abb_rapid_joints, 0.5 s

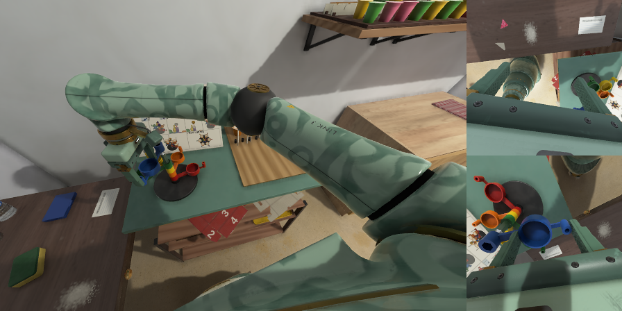R joints 92 -10 -84 64 124 -116 45, 462 108 223, -1 0 -100, -92 39 1, 83. L joints 112 78 -83 116 -130 140 -131, 361 387 346, 0 0 -100, 89 -45 0, 110. Torso joints 382. Base. Camera 125 -28 577, 62 -24 -75, -36 -93 0
T_ROB_R: MoveAbsJ [92.4,-9.9,-84.3,63.9,124.0,-115.9,45.0], vmax, fine, tool0;
T_ROB_R: g_MoveTo 83.1;
T_ROB_L: MoveAbsJ [112.2,78.4,-83.3,116.5,-130.1,140.4,-130.6], vmax, fine, tool0;
T_ROB_L: g_MoveTo 110.0;
Set_torso [382.4];
Set_base [0.0,0.0,0.0];

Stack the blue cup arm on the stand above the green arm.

T_ROB_R: MoveAbsJ [88.3,-9.5,-85.2,64.3,118.6,-112.2,42.8], vmax, fine, tool0;
T_ROB_R: g_MoveTo 77.1;
T_ROB_L: MoveAbsJ [112.2,78.4,-83.3,116.4,-130.1,140.4,-130.6], vmax, fine, tool0;
Set_base [0.1,0.1,0.0];
